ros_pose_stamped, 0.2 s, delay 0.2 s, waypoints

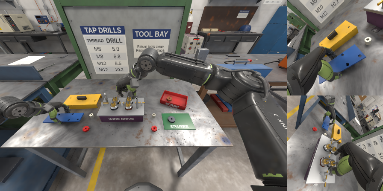R 479 83 1002, 13 -3 -99, 27 96 1, 30, tips 15 16 124, 15 78 125, 6 44 74, -10 40 66, -22 39 59. L 448 455 871, 1 -1 -100, -100 -2 -1, 52, tips 15 -13 124, 24 -80 125, 6 -80 126, -10 -43 56, -22 -41 51. Base. Head 0 40. Camera 107 1 1318, 77 0 -64, 0 -100 0
right_pose: {position: {x: 0.4794, y: 0.0829, z: 1.0018}, orientation: {x: 0.137, y: 0.988, z: -0.006, w: 0.064}}
right_gripper: {position: 0.0297}
right_thumb: {thumb_x: 0.0150, thumb_y: 0.0160, thumb_z: 0.1243}
right_index: {index_x: 0.0148, index_y: 0.0776, index_z: 0.1254}
right_middle: {middle_x: 0.0060, middle_y: 0.0437, middle_z: 0.0743}
right_ring: {ring_x: -0.0099, ring_y: 0.0400, ring_z: 0.0657}
right_little: {little_x: -0.0216, little_y: 0.0392, little_z: 0.0591}
left_pose: {position: {x: 0.4483, y: 0.4547, z: 0.8710}, orientation: {x: -0.713, y: 0.701, z: -0.005, w: 0.001}}
left_gripper: {position: 0.0520}
left_thumb: {thumb_x: 0.0152, thumb_y: -0.0130, thumb_z: 0.1240}
left_index: {index_x: 0.0236, index_y: -0.0801, index_z: 0.1250}
left_middle: {middle_x: 0.0064, middle_y: -0.0800, middle_z: 0.1256}
left_ring: {ring_x: -0.0104, ring_y: -0.0429, ring_z: 0.0556}
left_little: {little_x: -0.0220, little_y: -0.0413, little_z: 0.0508}
base: {forward: 0.0000, left: 0.0000, turn_left: 0.000}
head: {pan: 0.000, tilt: 0.698}

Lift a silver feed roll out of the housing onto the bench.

right_pose: {position: {x: 0.4786, y: 0.0840, z: 0.9896}, orientation: {x: 0.136, y: 0.989, z: -0.007, w: 0.061}}
right_gripper: {position: 0.0301}
right_thumb: {thumb_x: 0.0148, thumb_y: 0.0156, thumb_z: 0.1243}
right_index: {index_x: 0.0147, index_y: 0.0772, index_z: 0.1254}
right_middle: {middle_x: 0.0057, middle_y: 0.0441, middle_z: 0.0736}
right_ring: {ring_x: -0.0099, ring_y: 0.0400, ring_z: 0.0649}
right_little: {little_x: -0.0211, little_y: 0.0391, little_z: 0.0582}
left_pose: {position: {x: 0.4485, y: 0.4559, z: 0.8709}, orientation: {x: -0.713, y: 0.701, z: -0.005, w: 0.000}}
left_gripper: {position: 0.0378}
left_thumb: {thumb_x: 0.0162, thumb_y: -0.0430, thumb_z: 0.1170}
left_index: {index_x: 0.0227, index_y: -0.0654, index_z: 0.1233}
left_middle: {middle_x: 0.0061, middle_y: -0.0634, middle_z: 0.1215}
left_ring: {ring_x: -0.0105, ring_y: -0.0432, ring_z: 0.0552}
left_little: {little_x: -0.0216, little_y: -0.0413, little_z: 0.0509}
base: {forward: -0.0002, left: 0.0000, turn_left: 0.000}
head: {pan: 0.006, tilt: 0.695}
